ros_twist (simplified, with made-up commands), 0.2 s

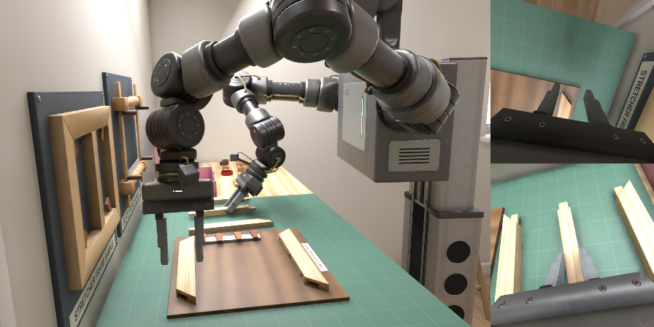R 478 -123 25, 64 14 -76, 21 -98 0, 27. L 537 443 123, -2 17 -98, 99 13 0, 45. Base. Camera 434 1032 388, -1 -98 -19, -100 1 -3

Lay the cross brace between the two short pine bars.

right_twist: {linear: {x: 0.001, y: 0.002, z: -0.024}, angular: {x: 0.00, y: 0.00, z: 0.00}}
right_gripper: {position: 0.000}
left_twist: {linear: {x: 0.000, y: 0.000, z: 0.000}, angular: {x: 0.00, y: 0.00, z: 0.00}}
left_gripper: {position: 0.045}
cmd_vel: {linear: {x: 0.000, y: 0.000}, angular: {z: 0.00}}
